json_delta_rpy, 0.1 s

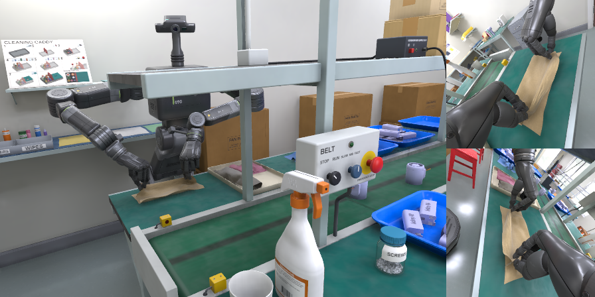R 413 -349 37, 2 4 -100, 54 84 4, 0, tips 16 39 123, 24 51 126, 5 41 122, -10 43 56, -22 42 51. L 429 -171 38, 3 -2 -100, -74 67 -4, 0, tips 15 -37 126, 23 -48 125, 7 -50 126, -10 -43 56, -22 -42 51. Base. Camera 1482 -620 461, -83 49 -27, 51 86 -5

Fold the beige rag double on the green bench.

{"right": {"position": {"x": 1.9, "y": 0.2, "z": -4.3}, "rotation": {"roll": -0.6, "pitch": 0.5, "yaw": 0.0}}, "left": {"position": {"x": 1.3, "y": -0.7, "z": -3.8}, "rotation": {"roll": 0.2, "pitch": 0.3, "yaw": -0.3}}}
